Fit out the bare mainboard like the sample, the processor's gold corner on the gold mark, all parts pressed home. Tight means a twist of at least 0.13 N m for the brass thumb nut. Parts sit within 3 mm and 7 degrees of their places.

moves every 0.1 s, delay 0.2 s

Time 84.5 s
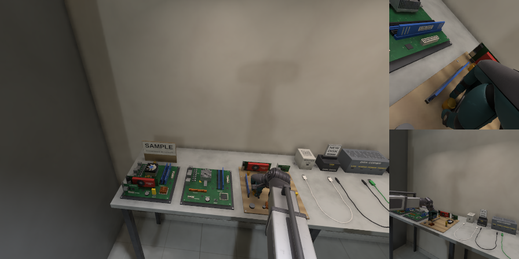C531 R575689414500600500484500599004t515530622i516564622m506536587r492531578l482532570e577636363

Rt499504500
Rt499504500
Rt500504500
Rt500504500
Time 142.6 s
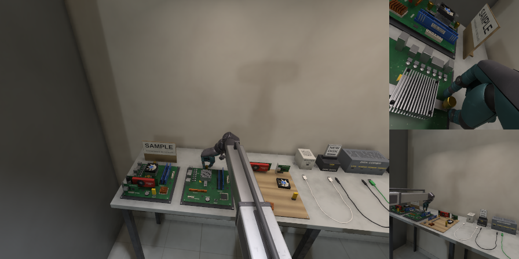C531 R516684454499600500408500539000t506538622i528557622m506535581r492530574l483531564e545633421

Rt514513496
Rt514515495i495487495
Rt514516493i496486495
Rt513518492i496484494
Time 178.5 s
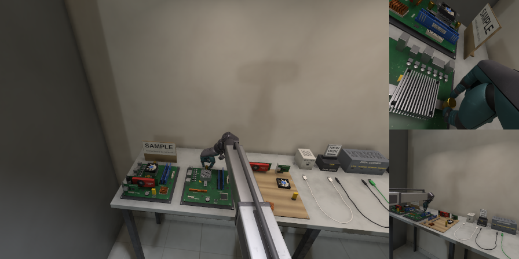C531 R516684454500600500408501539000t515534621i516562622m506535585r491531577l482532568e545632421

Rm501498496r500499496l502500496
Rt505534481m500499496r500499496l501500496
R500499500500503500500m500499496r500499496l501499496
R500499500500507500500m500499496r500499496l500499496
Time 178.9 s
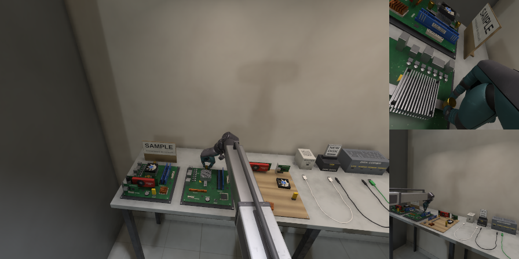C531 R516684454500600500408500539000t515535621i516561622m507533580r491530573l484531563e545632421

R500499500500509500500m500499496r500499496
R500499500500509500500m500499496r500499496l500500498
R500499500500509500500m500499496r500500496l500501498
R500499500500509500500
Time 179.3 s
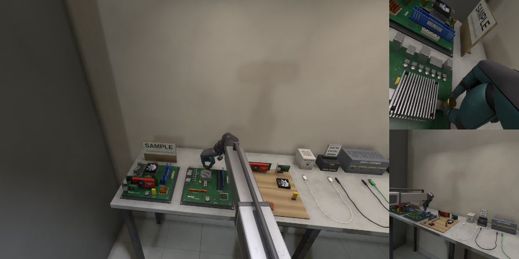C531 R516684453500600500412501548000t514535621i516561622m507532576r492528568l483530559e544632418

R500499501500509500500m500500497r500500497
R500499501501509500500
R501499501501509500500t509534480m500501498r500500497
R501499501500509500500
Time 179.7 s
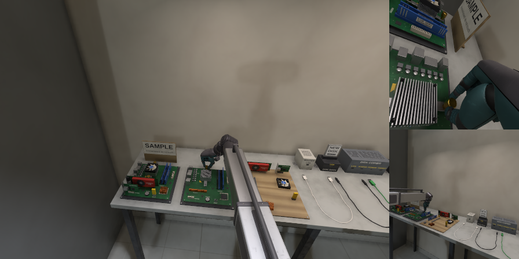C531 R516684453500600499420500560000t512535621i516560622m507532572r492528565l483531556e542632414

R501499501500509500500
R501499501500509499500
R501499501500509499500t512534480
R501499501500509500500
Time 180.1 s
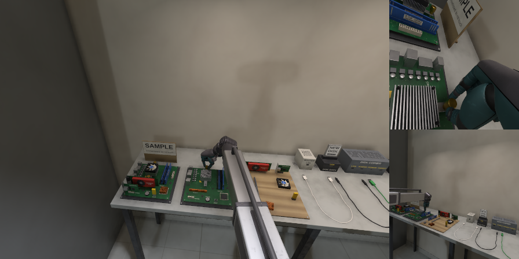C531 R516684453500600500429500570000t510536621i516560622m507533570r492528564l483531556e540632411

R501499501500508500500
R502499501501505500500t514534480i506469486
R502499501501503500500
R502499501500503500500
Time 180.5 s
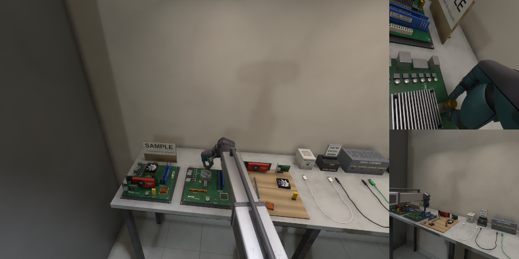C531 R516684453500600500438500578000t510535621i517560622m507533570r492528564l483531556e539632409

R501499501500504500500
R501499501500504499500t515535479
R501499501500503499500
R502499501500503500500
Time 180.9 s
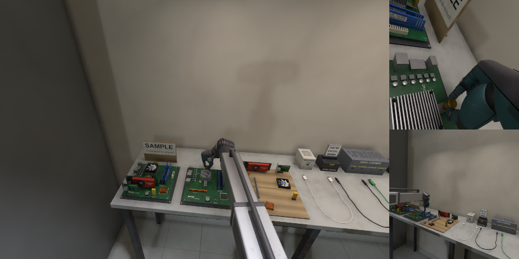C531 R516684453500600500442500581000t510535621i517560622m507533570r492528564l483531556e538632408

R502499501500503500500
R501499501500503500500
R501499500500504500500
R501499500500504500500t516535479i506470487
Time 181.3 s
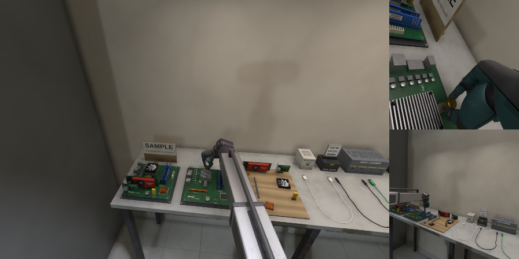C531 R516684453500600500445500584000t511535621i517560622m507533570r492528564l483531556e537632407

R501500501500505500500
R501499501500508500500
R501499500500509500500
R501500500500509500500
